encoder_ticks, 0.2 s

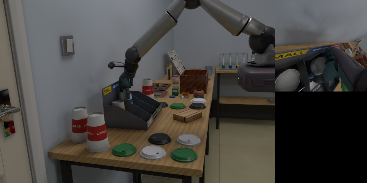R joints -9 57 1 75 -55 41 98, 693 8 127, -1 -2 -100, 65 -76 1, 53, tips 15 0 124, 15 93 125, 6 43 74, -10 41 66, -21 39 60. Torso joints 762. Base. Camera 229 1168 427, 31 -92 -22, -95 -31 -5
1950,2694,2055,2903,1428,2510,3167,53,15,0,124,15,93,125,6,43,74,-10,41,66,-21,39,60,762,0,0,2048

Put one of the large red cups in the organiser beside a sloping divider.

1964,2651,2066,2917,1444,2528,3132,53,15,1,124,15,94,125,6,43,74,-10,40,66,-21,39,60,762,0,0,2048
